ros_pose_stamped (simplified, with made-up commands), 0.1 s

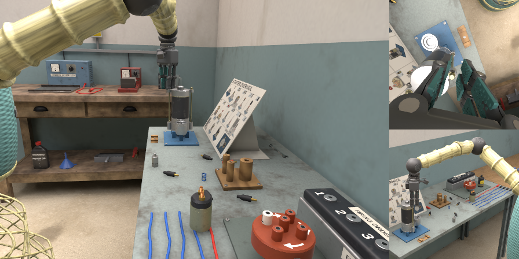R 765 -19 247, 0 0 -100, -40 92 0, 20. Base. Camera 242 -1064 392, 52 81 -29, 85 -53 3
pose: {position: {x: 0.7654, y: -0.0186, z: 0.2472}, orientation: {x: 0.204, y: -0.979, z: -0.001, w: 0.001}}
gripper: {position: 0.0204}
base: {forward: 0.0000, left: 0.0000, turn_left: 0.000}

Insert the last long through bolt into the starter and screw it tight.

pose: {position: {x: 0.7657, y: -0.0202, z: 0.2468}, orientation: {x: 0.274, y: -0.962, z: -0.001, w: 0.001}}
gripper: {position: 0.0180}
